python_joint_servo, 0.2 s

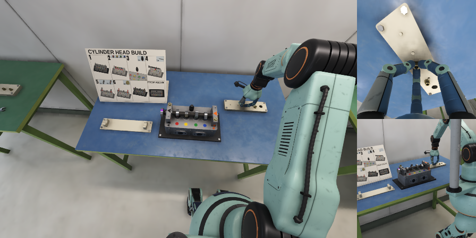R joints 13 50 81 2 43 45, 554 -138 41, -1 0 -100, 51 -86 0, 8, tips 0 -12 146, 10 6 147, -10 6 147. Torso joints 283. Base. Camera 38 214 736, 49 3 -87, 7 -100 0
arm.servo_j([0.232, 0.866, 1.411, 0.041, 0.744, 0.777])
arm.gripper.move(0.008)
arm.move_thumb(0.000, -0.012, 0.146)
arm.move_index(0.010, 0.006, 0.147)
arm.move_middle(-0.010, 0.006, 0.147)
torso.move(0.283)
base.move(0.000, 0.000, 0.000)

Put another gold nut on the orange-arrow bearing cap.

arm.servo_j([0.217, 0.811, 1.456, 0.035, 0.754, 0.543])
arm.gripper.move(0.000)
arm.move_thumb(0.000, -0.003, 0.142)
arm.move_index(-0.001, -0.001, 0.140)
arm.move_middle(0.001, -0.001, 0.140)
